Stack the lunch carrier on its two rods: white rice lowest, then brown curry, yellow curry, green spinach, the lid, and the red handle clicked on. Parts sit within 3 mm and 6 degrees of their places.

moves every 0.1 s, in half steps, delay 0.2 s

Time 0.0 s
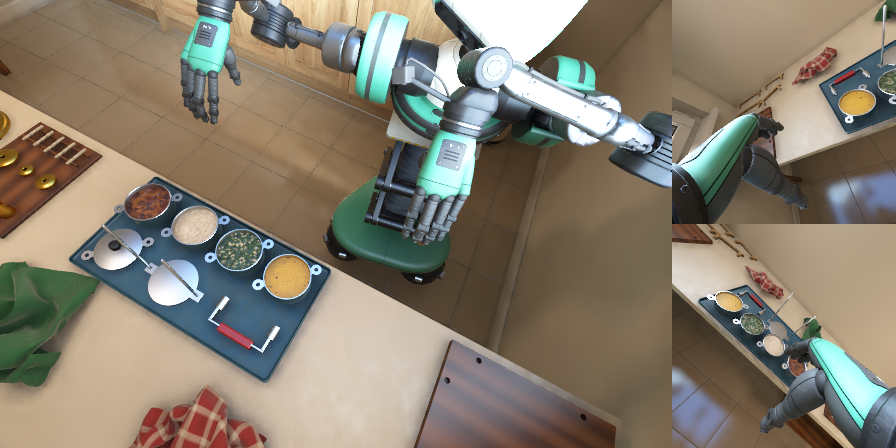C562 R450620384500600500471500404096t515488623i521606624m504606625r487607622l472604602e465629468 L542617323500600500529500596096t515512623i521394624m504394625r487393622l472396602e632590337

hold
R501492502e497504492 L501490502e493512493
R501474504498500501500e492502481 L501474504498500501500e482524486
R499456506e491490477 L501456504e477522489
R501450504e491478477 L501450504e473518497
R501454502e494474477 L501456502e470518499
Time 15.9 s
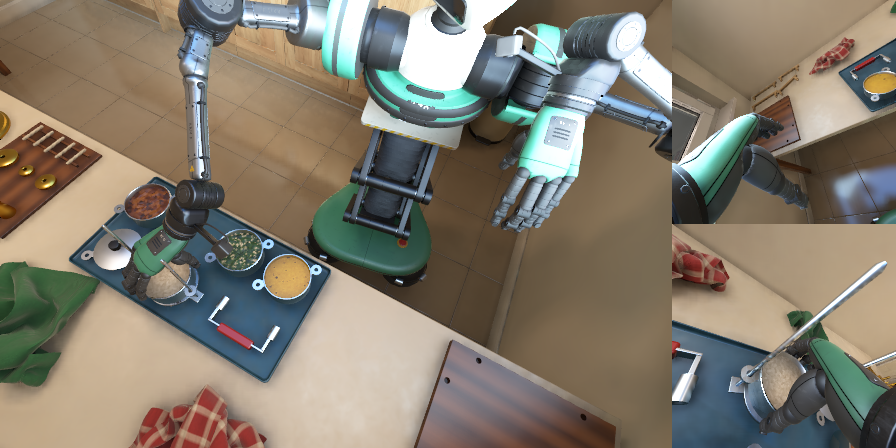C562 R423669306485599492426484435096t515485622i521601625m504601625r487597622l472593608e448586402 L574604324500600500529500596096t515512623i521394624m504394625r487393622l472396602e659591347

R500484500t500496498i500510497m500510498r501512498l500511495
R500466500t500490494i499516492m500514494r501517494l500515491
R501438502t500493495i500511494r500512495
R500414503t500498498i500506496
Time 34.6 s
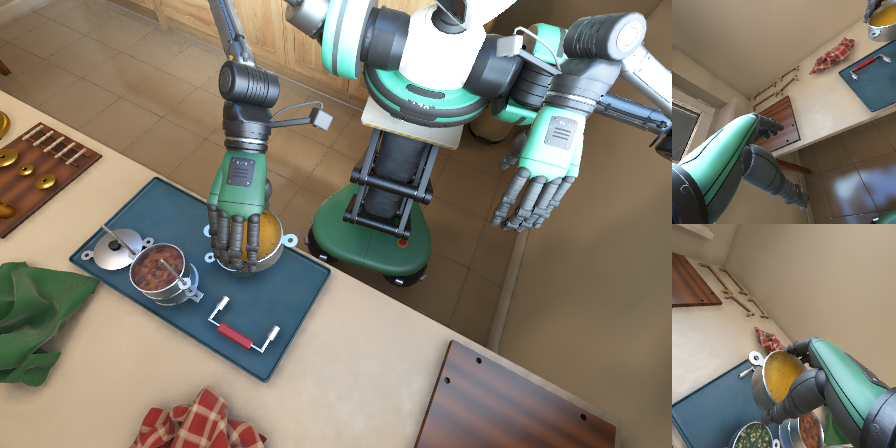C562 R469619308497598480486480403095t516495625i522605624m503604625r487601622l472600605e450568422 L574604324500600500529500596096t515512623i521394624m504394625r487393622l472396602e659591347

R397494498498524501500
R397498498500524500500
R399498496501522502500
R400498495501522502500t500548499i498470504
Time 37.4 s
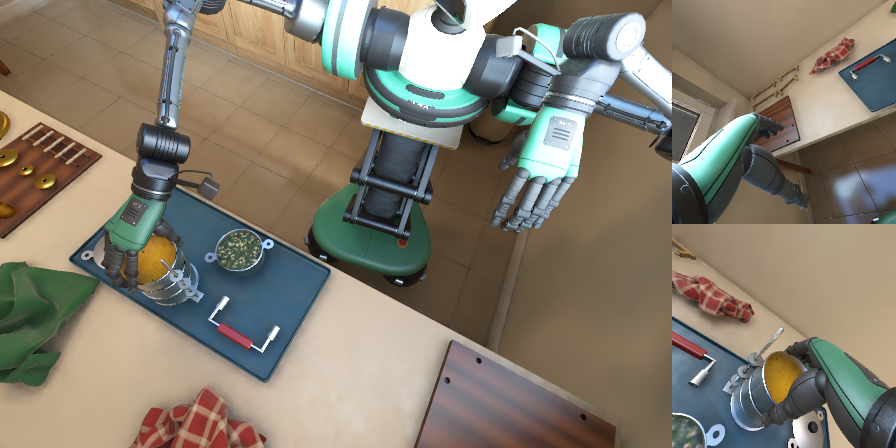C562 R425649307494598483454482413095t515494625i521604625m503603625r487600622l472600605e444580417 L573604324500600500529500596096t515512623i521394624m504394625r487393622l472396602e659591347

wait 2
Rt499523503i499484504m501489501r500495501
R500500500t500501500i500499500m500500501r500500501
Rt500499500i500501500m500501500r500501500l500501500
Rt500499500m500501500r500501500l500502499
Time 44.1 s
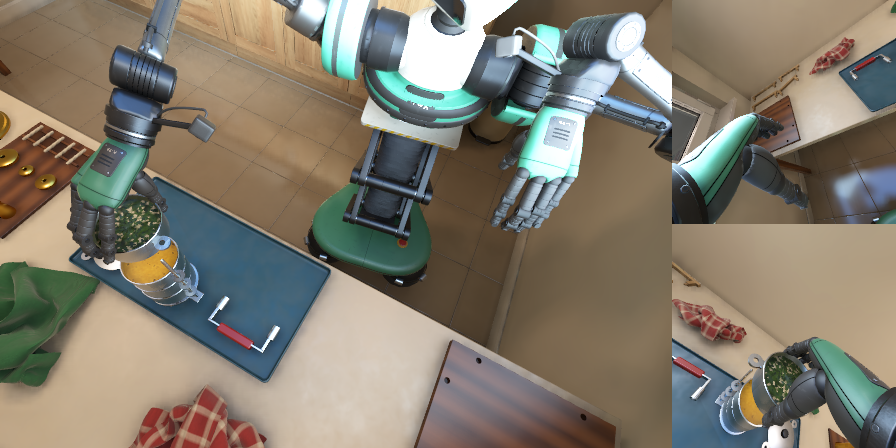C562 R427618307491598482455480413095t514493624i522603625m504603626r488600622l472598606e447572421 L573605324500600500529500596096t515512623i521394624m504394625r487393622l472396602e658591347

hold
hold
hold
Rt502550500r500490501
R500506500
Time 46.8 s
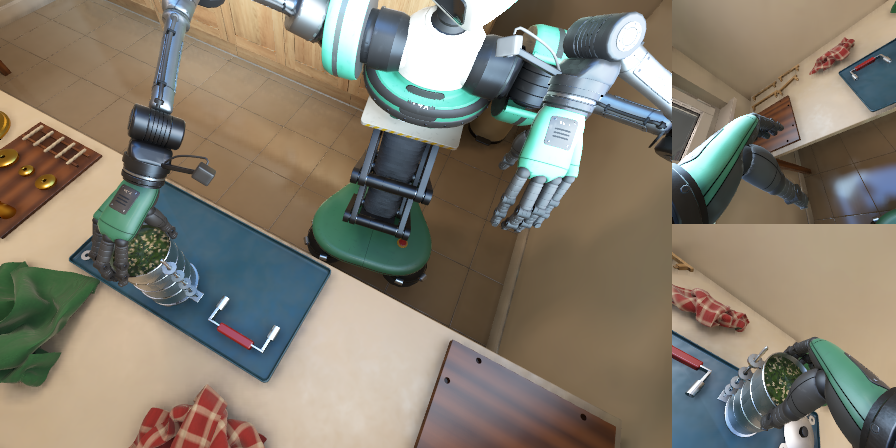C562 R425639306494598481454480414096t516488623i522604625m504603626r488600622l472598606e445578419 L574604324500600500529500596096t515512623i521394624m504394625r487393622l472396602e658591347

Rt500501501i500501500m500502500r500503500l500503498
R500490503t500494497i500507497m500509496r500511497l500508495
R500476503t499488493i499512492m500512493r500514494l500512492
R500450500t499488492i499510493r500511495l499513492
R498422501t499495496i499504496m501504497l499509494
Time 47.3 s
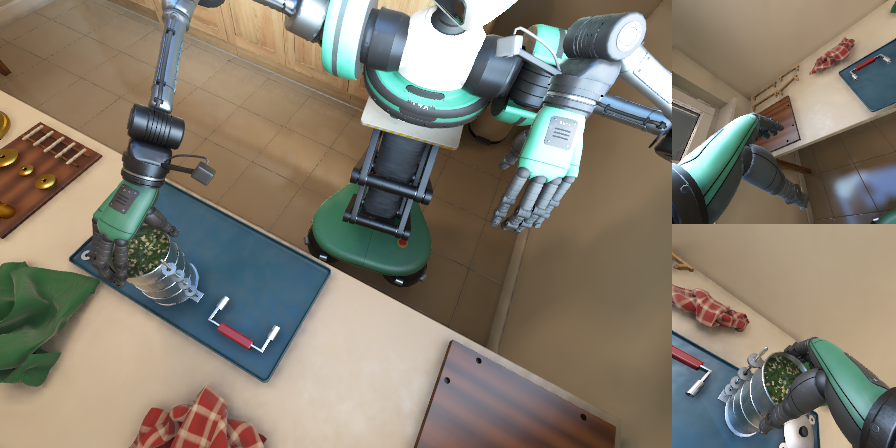C562 R425638306494598481454480414096t516483621i522609623m503609624r488608620l473601604e445577420 L574604324500600500529500596096t515512623i521394624m504394625r487393622l472396602e658591347

R483412510502498499500t500518507i500489506m501491505r500492505l500491505
R455424523504496499500t500524508i500490507m500488506r500488505l500486508
R428452537506494498500t500505503i500489506m500488505r500487504l500488507
R411478544508494497500t500499501i500489503m500489502r500488501l500496502
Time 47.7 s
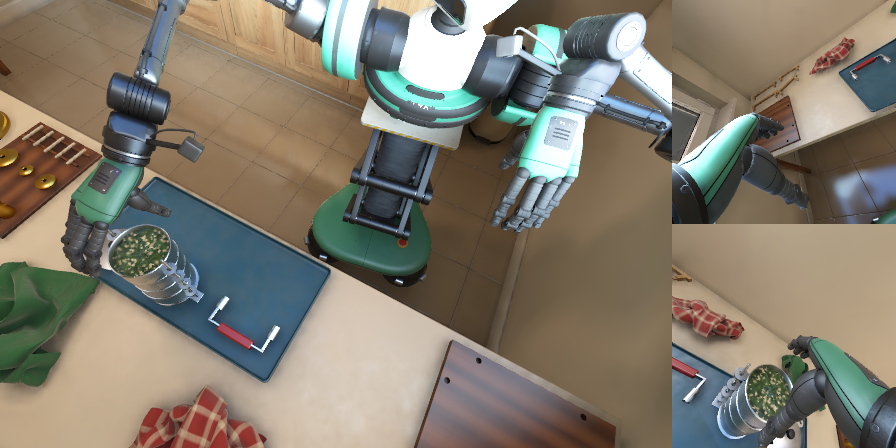C562 R422622308494598481454481413096t515485621i521611621m504611623r488612619l472605602e445576423 L574604324500600500529500596096t515512623i521394624m504394625r487393622l472396602e658591347

R407508545509494499500t500498500i500488501m500488500r500488500
R413532543509492499500t500509501i500488500m500489499r500488500l500495502
R425556537509492499500t500510501i500490499m500489499r500488500l500491503
R439578529512492499500t500512500i500488500m500488500r500488500l500487503
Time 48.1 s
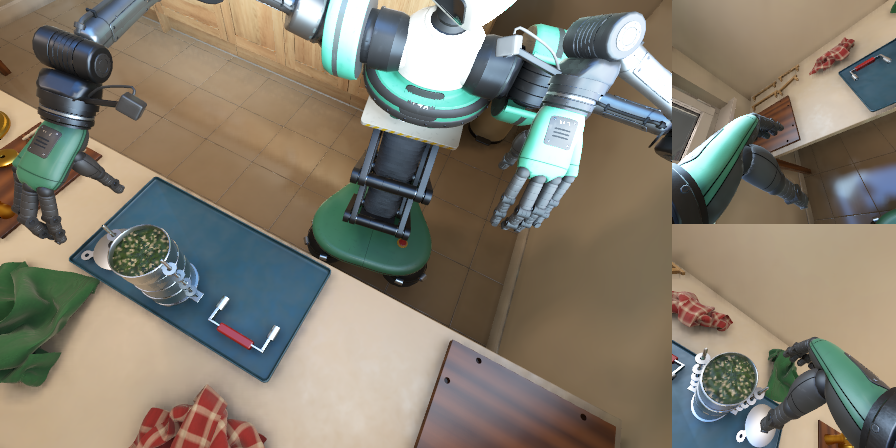C562 R404620317497599487458487410090t515490624i521595626m504596625r488595621l472597606e442582425 L573604324500600500529500596096t515512623i521394624m504394625r487393622l472396602e658591347

R455594520510492500500t500513500i500487500m500488500r500488500l500485501
R471602514509492499500t500512500i500487500m500488500r500489500l500488500
R481602508509492499500t500512500i500495500m500494500r500495500l500496500
R486600505507494500500t500512500i500495500m500495500r500496500l500498500
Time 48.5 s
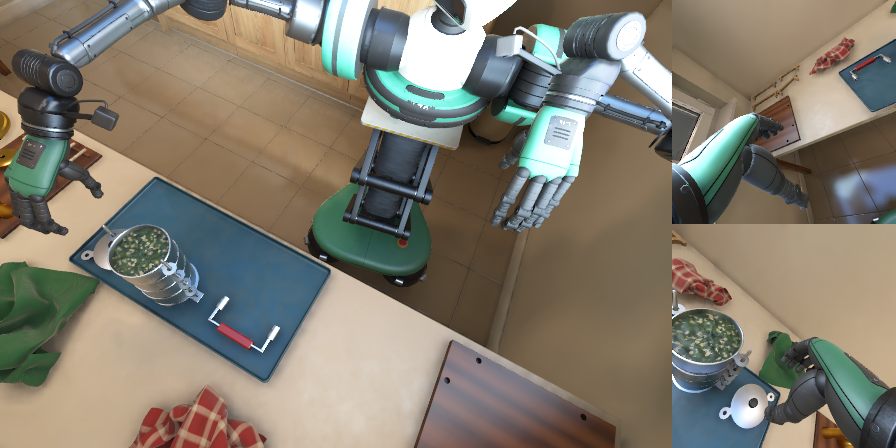C562 R392638323498600494464494407060t515506624i521580625m504581625r488580621l472580609e440590422 L574604324500600500529500596096t515512623i521394624m504394625r487393622l472396602e658591347

R491586504504496499500t501504500m500499500
R495560504504496499500t502518497i500488498m500494499
R497532502t500502500i500499500m500498500
Rt500511499i500495500m500497500
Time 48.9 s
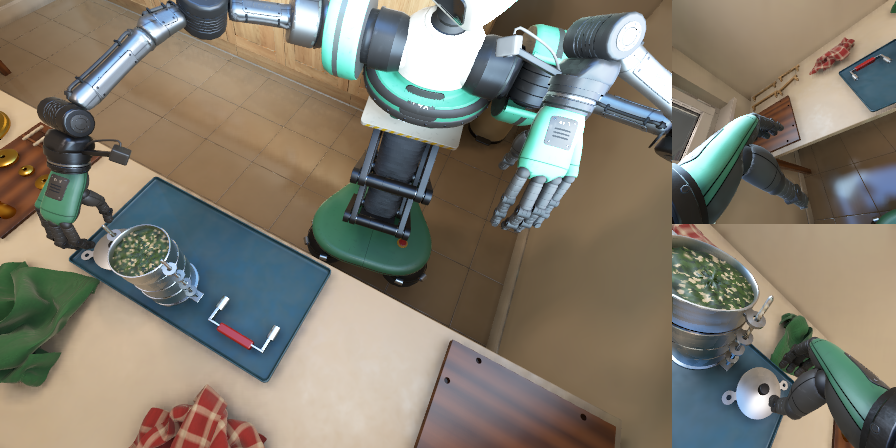C562 R390657325500600499468499405043t515517624i521574625m504575625r488574621l472576609e439596418 L573604324500600500529500596096t515512623i521394624m504394625r487393622l472396602e658591347

R500500500t499495501i500505501m500501501
hold
hold
R500510500
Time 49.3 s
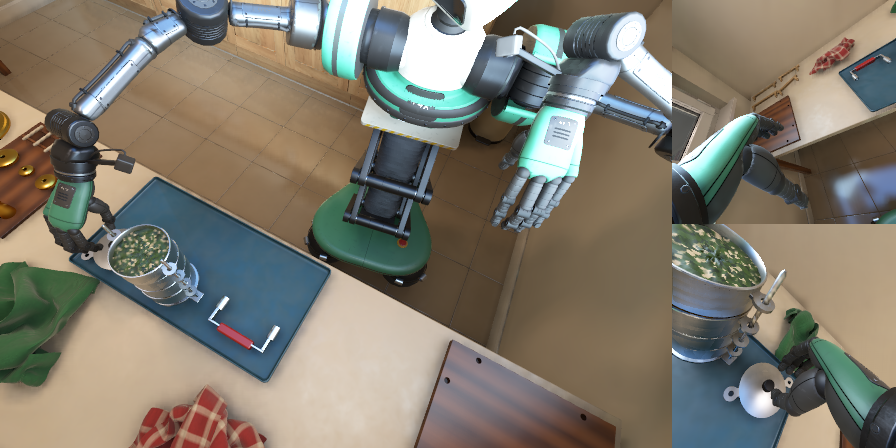C562 R389660325500600500469500405033t515524624i521571625m504573625r488574621l472576609e439596418 L574604324500600500529500596096t515512623i521394624m504394625r487393622l472396602e658591347

R501520502t500502500i500497500m500497500r500497500l500497500
R501536502t501507499m500498499
R501544502t500502500i500498500m500498500r500498500
R500540500t500506499i500497499m500498499r500499500
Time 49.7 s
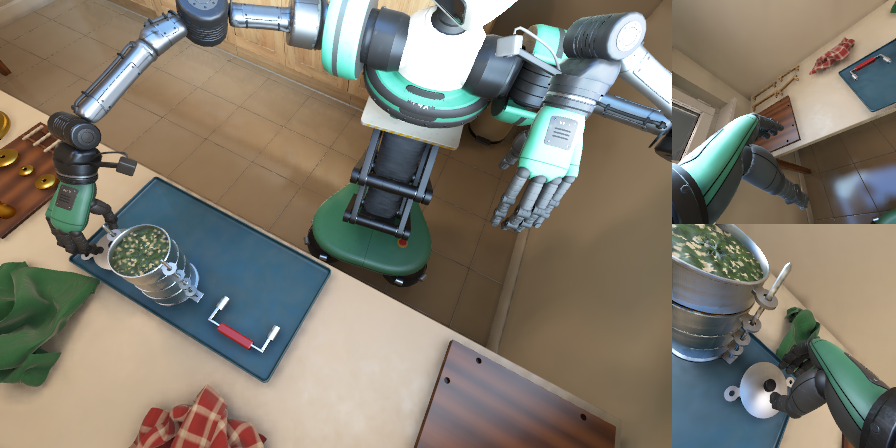C562 R390663325500600500469500405035t515522624i521572625m504572625r488573621l472575609e439598418 L574604324500600500529500596096t515512623i521394624m504394625r487393622l472396602e658591347

R500526500t501512497i500493498m500496499r500494500l501494500
R500514500t500502500i500496500m500496500r500495500
R500506500t500500502m500497501r500495500l500495500
Rt499492502i500499501m500497501r500495500l500495500
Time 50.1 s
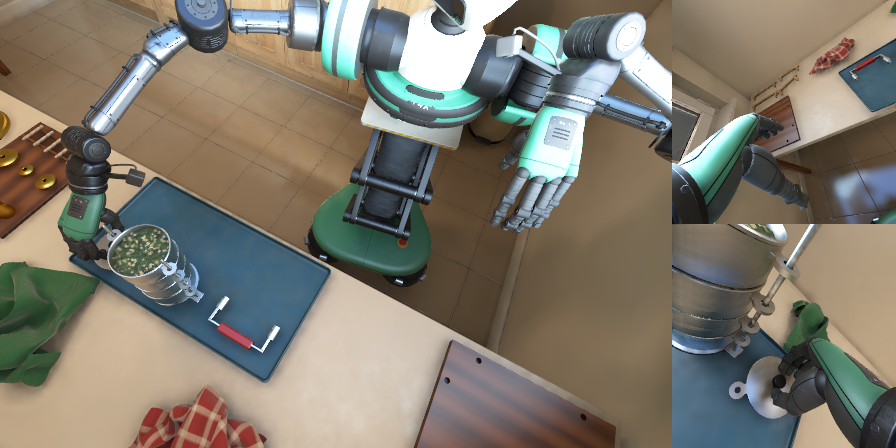C562 R389670325499600500469500405021t516531622i521566624m504568624r488568622l472570609e439600416 L573604324500600500529500596096t515512623i521394624m504394625r487393622l472396602e658591347

R500500500i500497500m500496500r500495500l500495500
Ri500496500m500495500r500495500l500495500
Ri500496500m500495500r500495500l500495500
Ri500496500m500495500r500495500l500496500
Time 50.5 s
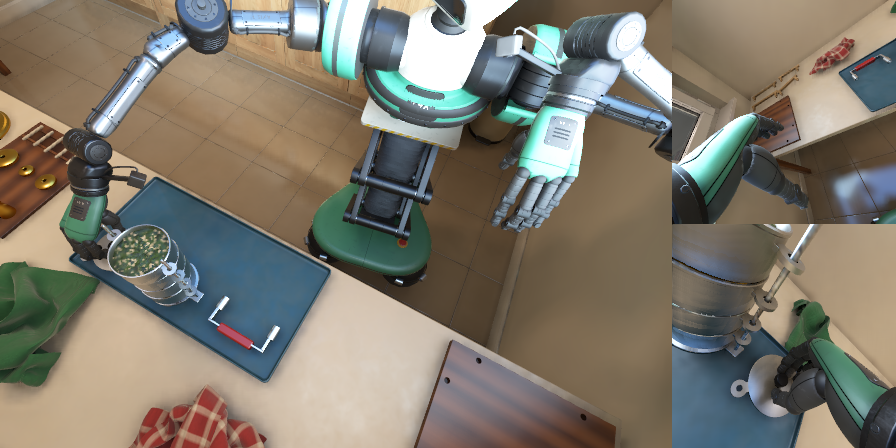C562 R389671325499600500469500405024t515525624i521564625m504564625r488562622l472564609e439600416 L574604324500600500529500596096t515512623i521394624m504394625r487393622l472396602e658591347

Ri500496500m500495500
Ri500496500
Rt501507499i500498499m500499499
Rt502518496i500493497m500497498
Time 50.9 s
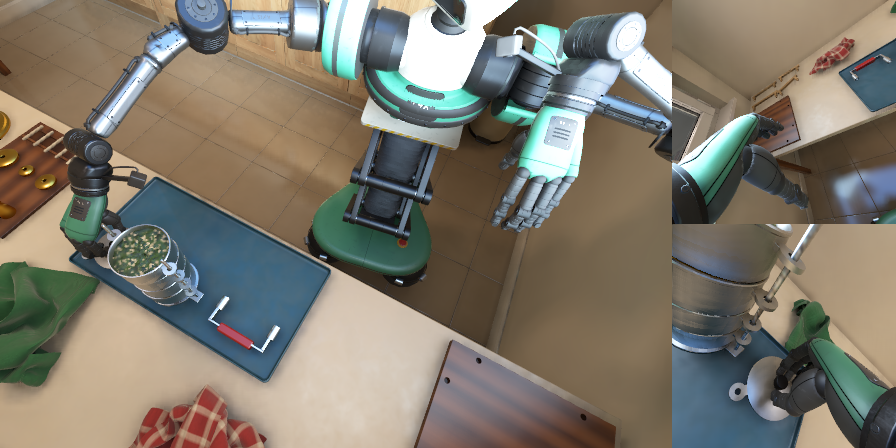C562 R389671325499600500469500405020t515524624i521559625m504558625r488557622l472559609e439600416 L574604324500600500529500596096t515512623i521394624m504394625r487393622l472396602e658591347

Rt503528491i499488495m500494497r500497500l500496500
R500496500t502523492m500493497
R500482500t502522493i499486495m500492497r500497500l500496500
R501464502500502500500i500485495m501491497
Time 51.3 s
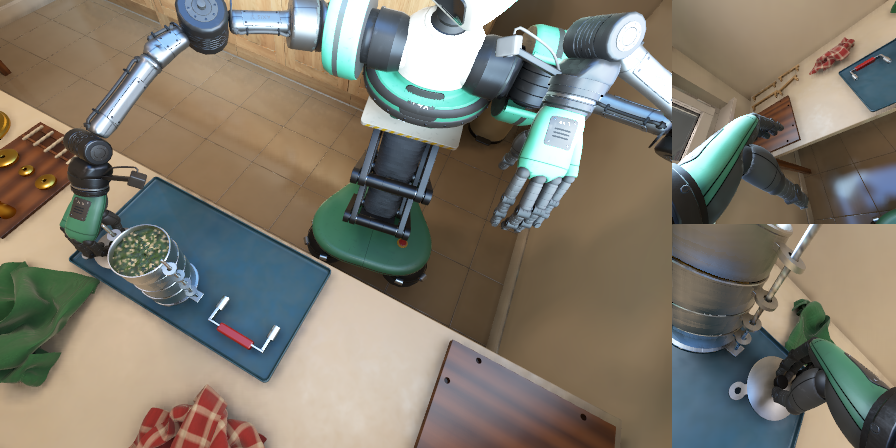C562 R389671325499600500469500405014t515530623i521559625m504558625r488555622l472557609e439600416 L574604324500600500529500596096t515512623i521394624m504394625r487393622l472396602e658591347

R501436502500508500500t501522492i500484494m501491496
R500412500500514500500t501523492
R500396500500520500500t502525491m501491495
R501392502501526502500
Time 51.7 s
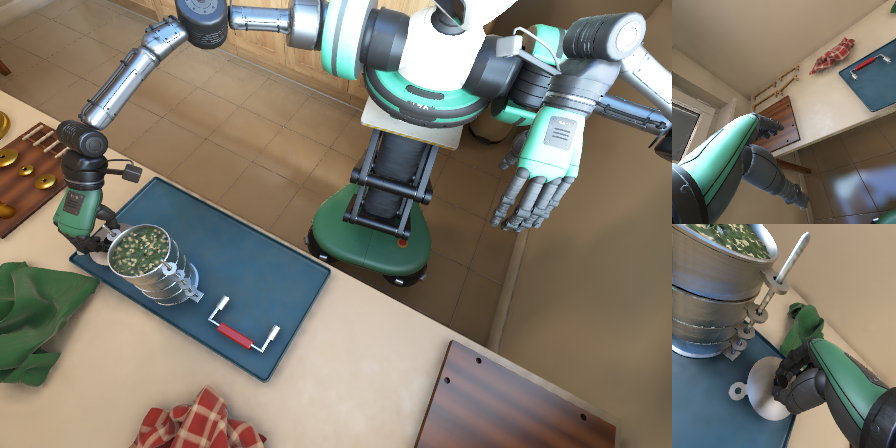C562 R389661325500600500465500406013t515530624i522558625m504557625r488553622l472555609e439595419 L573604324500600500529500596096t515512623i521394624m504394625r487393622l472396602e658591347

R503390500503528500500
R502392499502528499500
R511396495500530500500
R523402488500534500500
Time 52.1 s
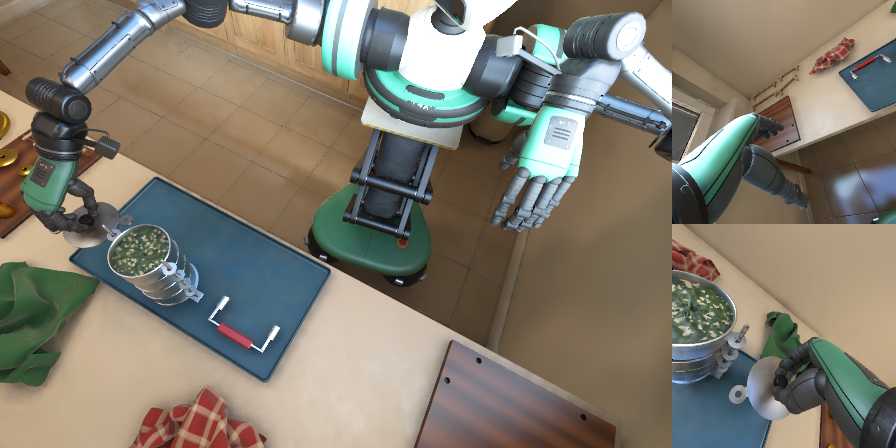C562 R390639325500600500448500415013t515530624i522558625m505557625r488553622l472554609e442585420 L574604324500600500529500596096t515512623i521394624m504394625r487393622l472396602e658591347

R547420476500536500500
R568444464500534500500
R583470455503532500500
R591490452502530499500e536468457
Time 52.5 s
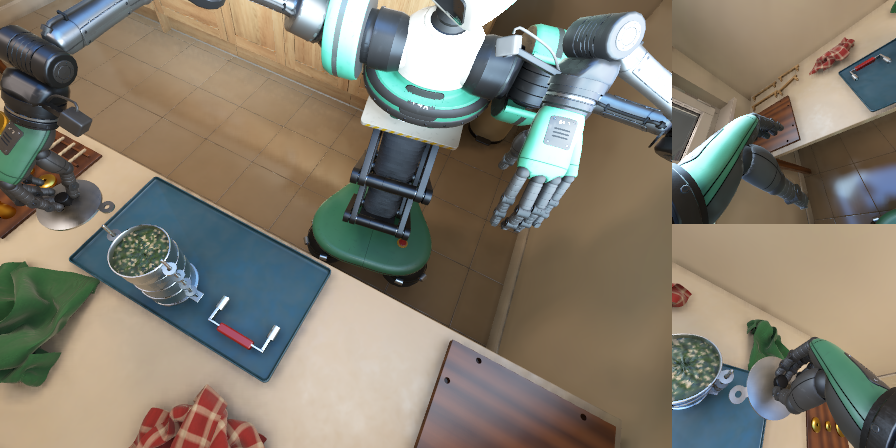C562 R396620321500600499428499430013t515530624i522558625m505557625r488553622l472554609e448574416 L573604324500600500529500596096t515512623i521394624m504394625r487393622l472396602e658591347

R594500452500530500500e526488457
R586502455500526500500e517504456
R566502465500520500500e513510463
R541500478499514498500e507510475
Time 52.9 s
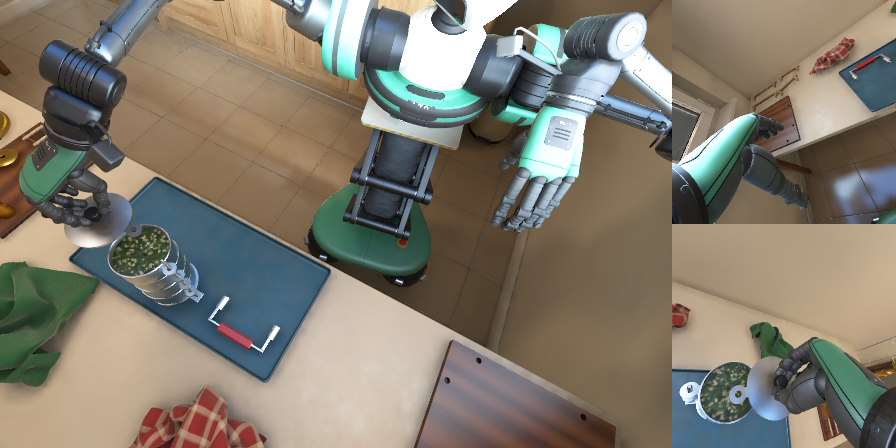C562 R415617311499600500415499448013t515530624i522558625m505557625r488553622l472554609e454570407 L574604324500600500529500596096t515512623i521394624m504394625r487393622l472396602e659591347

R520500490e502508489
hold
hold
Rt504524491i498484493
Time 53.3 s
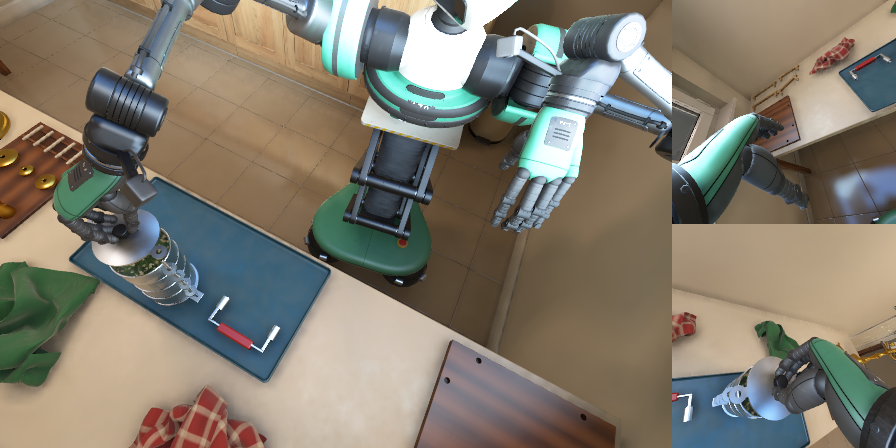C562 R423618307500600500410500455013t515530624i522558625m505557625r488553622l472554609e455572403 L574605324500600500529500596096t515512623i521394624m504394625r487393622l472396602e659591347

hold
R498502501500504503500
R498506501498508504500e497506500
R498518501496510505500e490514500
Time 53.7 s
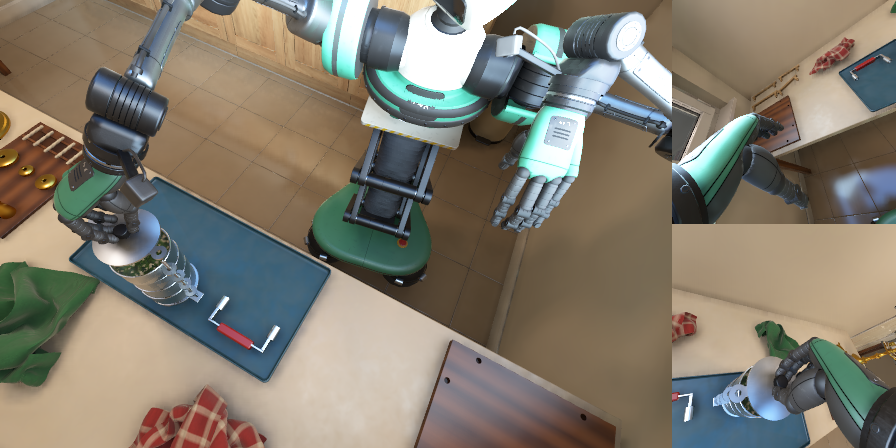C562 R423618307500600500410500456013t515530624i521558625m505557625r488553622l472554609e455572403 L574604324500600500529500596096t515512623i521394624m504394625r487393622l472396602e659591347

R498530501498508504500e490516500
R498528501
R500524500
R500522500
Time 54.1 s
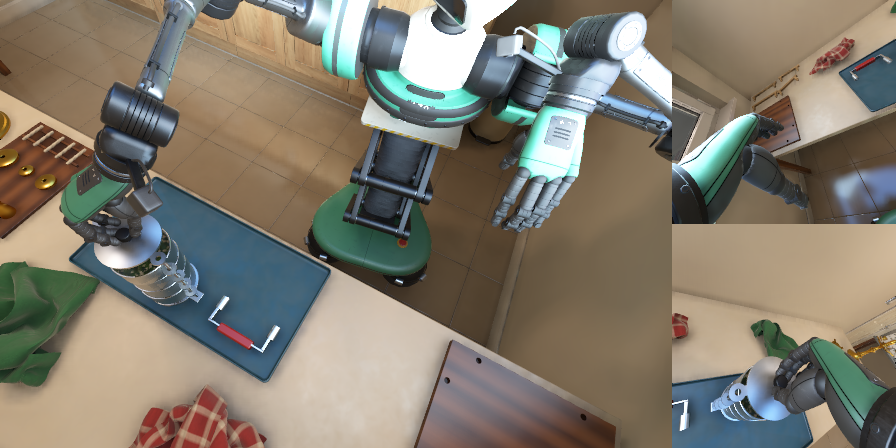C562 R422623307496600498408496461013t516530624i521558625m505557625r488553622l472554609e453574403 L573604324500600500529500596096t515512623i521394624m504394625r487393622l472396602e658591347

R500526500
R500524500
R498518501
R501510502
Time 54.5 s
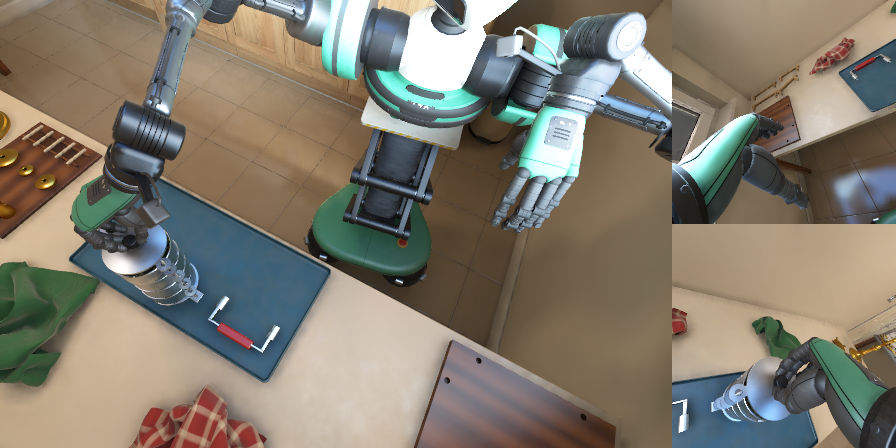C562 R422628307496600498408496461013t515530624i521558625m505557625r488553622l472554609e453576403 L574604324500600500529500596096t515512623i521394624m504394625r487393622l472396602e658591347

R501502502
hold
hold
R500502500t502522493i499488496m500490496
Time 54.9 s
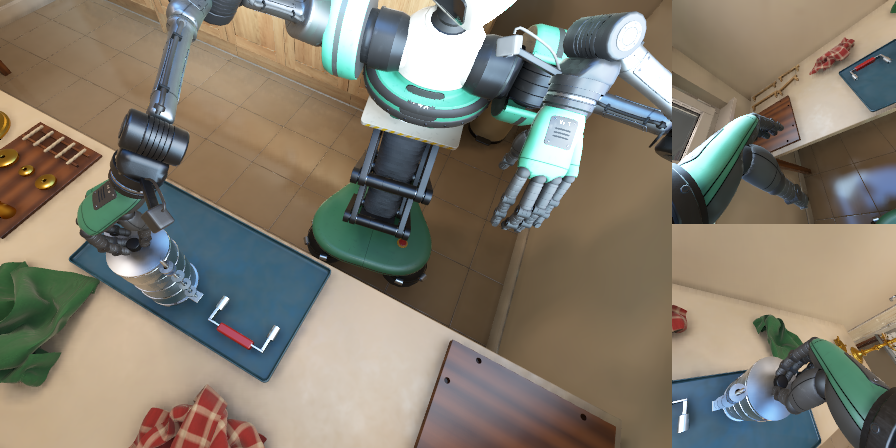C562 R422630307496600498408496461013t515530624i521558625m505557625r488553622l472554609e452576403 L574604324500600500529500596096t515512623i521394624m504394625r487393622l472396602e658591347

Rt501516496i499493498m500494497r500499500
Rt501501501i500513503m500508501r501491492l502497498
Rt500475503i501527503m501527503r503482472l508485485
Rt499463500i503544498m501541501r503486455l509482467
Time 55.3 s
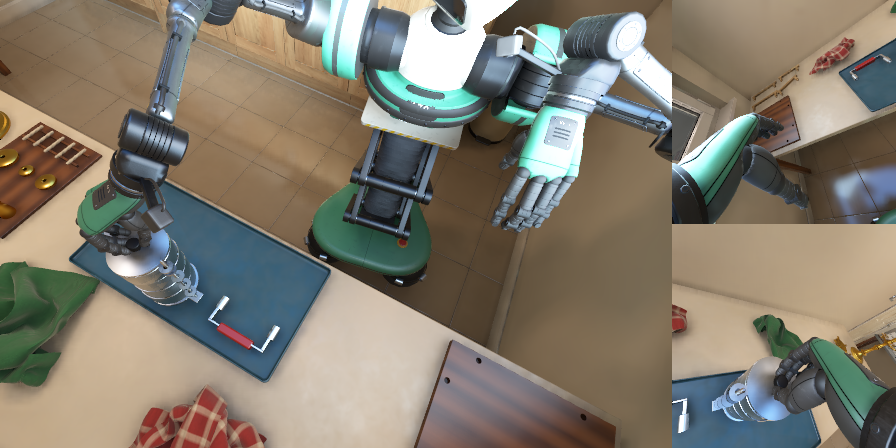C562 R422630307496600498408496461014t515530624i521559626m504558625r488552621l472554609e452576403 L574604324500600500529500596096t515512623i521394624m504394625r487393622l472396602e658591347

Rt499465499m502539499r501497459l504489459
Rt500480497i501520496l499500467
R500498500498500501500t500489497m501510498r499503492l499503486
Rr500500498l500501497
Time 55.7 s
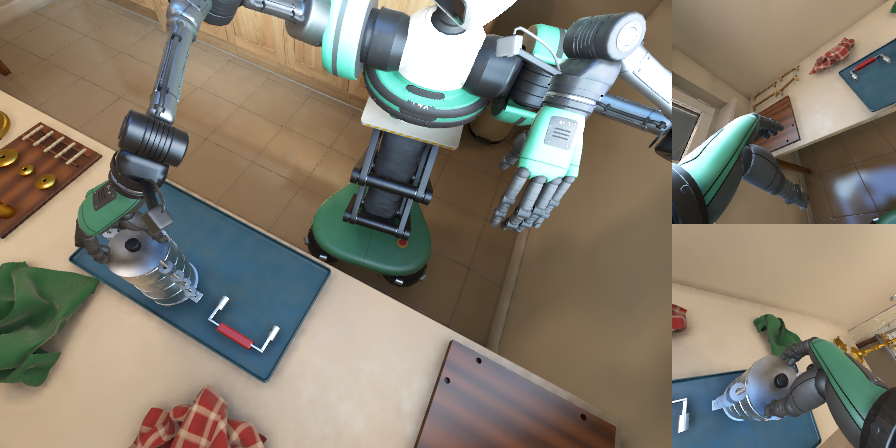C562 R422630307497600499408496461091t515495625i524602625m506601627r491537573l480536570e452576403 L573605324500600500529500596096t515512623i521394624m504394625r487393622l472396602e658591347

Rt500496499r500501496l500500498
R500496500l500500498
R500488500
R500474500r500501500l500500499
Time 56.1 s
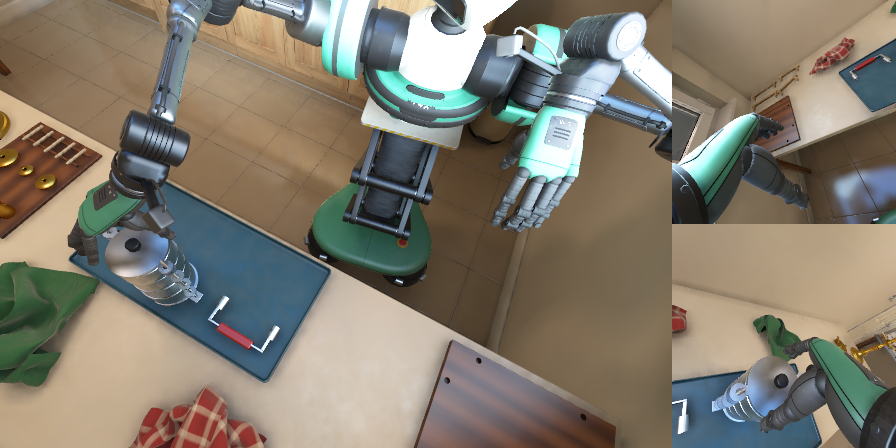C562 R422630307496600498408496461096t515488623i523606624m506606625r490539567l479539561e452576403 L574604324500600500529500596096t515512623i521394624m504394625r487393622l472396602e658591347

R501458502
R501450502
R500458500
R500474500e499502498
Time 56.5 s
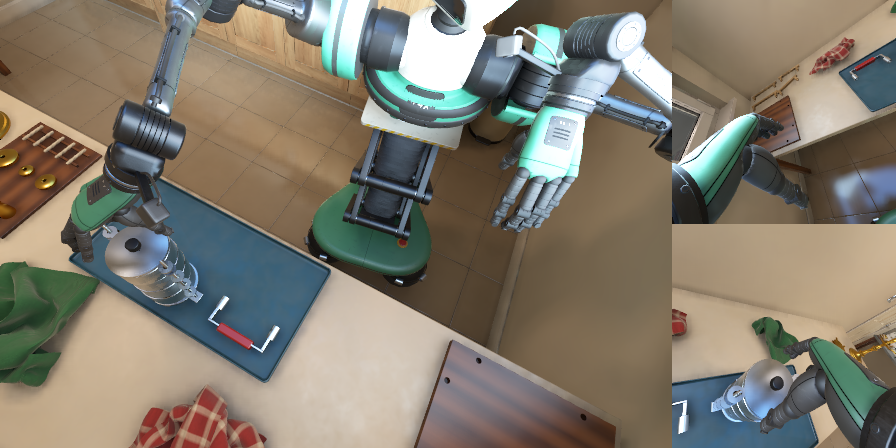C562 R422624307496600498408496461096t515488623i523606624m506606625r490540566l479539560e454574403 L574604324500600500529500596096t515512623i521394624m504394625r487393622l472396602e658591347

R500488500
hold
hold
hold
